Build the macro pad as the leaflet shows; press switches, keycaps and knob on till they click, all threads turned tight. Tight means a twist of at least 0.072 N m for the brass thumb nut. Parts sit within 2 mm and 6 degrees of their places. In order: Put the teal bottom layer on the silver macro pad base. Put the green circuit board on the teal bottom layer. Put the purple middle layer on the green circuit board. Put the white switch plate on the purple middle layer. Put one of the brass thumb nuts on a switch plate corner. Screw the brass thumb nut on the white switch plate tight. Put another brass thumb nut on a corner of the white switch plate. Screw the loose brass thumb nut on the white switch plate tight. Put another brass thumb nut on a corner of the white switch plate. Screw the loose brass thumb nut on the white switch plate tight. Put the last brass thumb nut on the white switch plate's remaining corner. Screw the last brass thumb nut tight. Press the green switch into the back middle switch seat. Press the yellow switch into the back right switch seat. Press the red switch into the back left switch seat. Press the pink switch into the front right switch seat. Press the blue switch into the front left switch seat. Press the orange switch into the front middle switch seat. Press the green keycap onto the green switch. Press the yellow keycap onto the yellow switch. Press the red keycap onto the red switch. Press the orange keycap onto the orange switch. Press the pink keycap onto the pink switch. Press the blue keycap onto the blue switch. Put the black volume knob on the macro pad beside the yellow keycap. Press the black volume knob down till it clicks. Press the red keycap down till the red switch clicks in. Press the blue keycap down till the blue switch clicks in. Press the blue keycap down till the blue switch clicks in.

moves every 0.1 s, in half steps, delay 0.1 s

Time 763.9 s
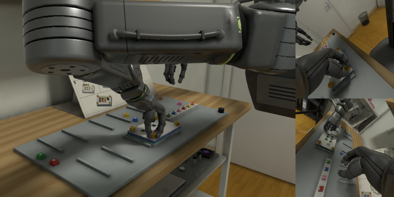C517 R527553481500600500414500448021t512522605i520556605m505556605r492534556l482533550e616498516 L506576419500600500431500427008t507472605i524454605m509449605r492466556l482466549e473505337

Lt501504500i501495500m496497500
Lt507504500i496494500m493502500
Lt511502500i493493500m491506500
Lt510500500i492495500m494507500
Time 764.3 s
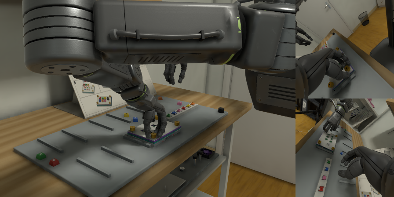C517 R527553481500600500415500448021t512522605i520556605m505556605r492534556l482533550e616498516 L506576419500600500431500427017t509476605i524448605m504445605r492466556l482466549e473505337

Lt506496500i495500500m498506500
Lt501491498i497506499m502506498
Lt499487498i498509499m504507498
Lt496490498i499509499m503504499
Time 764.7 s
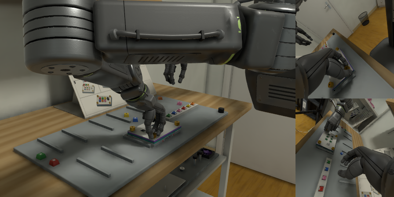C517 R527553481500600500414500448021t512522605i520556605m505556605r492534556l482533550e616498516 L506576419500600500431500427010t516473604i517448604m502453604r492466556l482466549e473505337

Lt496491498m502501500
Lt496491497i501507498
Lt496490497i502507498m502501499
Lt496489497i502507498m502501499
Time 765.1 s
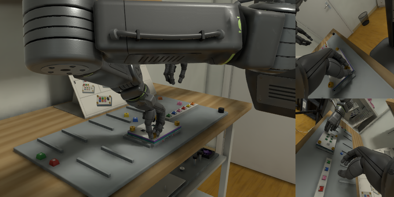C517 R527553481500600500414500448021t512522605i520556605m505556605r492534556l482533550e616498516 L506576419500600500431500427008t514472605i517450605m504454605r492466556l482466549e473505337

Li502508498m503501499
Lt497488497i501508498
Li500508498m502502499
Lt499487497i499508498m501502498
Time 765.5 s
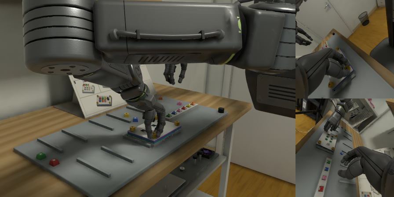C517 R527553481500600500415500448021t512522605i520556605m505556605r492534556l482533550e616498516 L506576419500600500431500427008t510472605i521452605m508451605r492466556l482466549e473505337

Lt497499500i502501500m502497500
Lt496502500i504499500m501495500
Lt496503500i504498500m500494500
Lt499504500i502497500m498496500
